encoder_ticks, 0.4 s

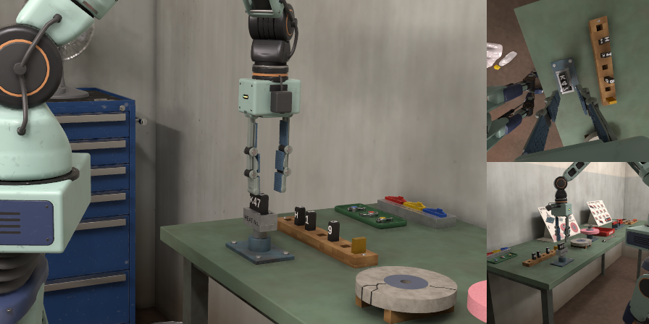R joints -12 37 39 105 -31 49 -49, 391 321 989, 0 -1 -100, 91 42 0, 41. Torso joints 434. Base. Camera 257 -1061 1287, 6 98 -19, 100 -6 3
1907,2475,2487,3239,1697,2604,1496,41,434,0,0,2048

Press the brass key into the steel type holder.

1960,2534,2491,3113,1687,2679,1401,41,433,0,0,2048
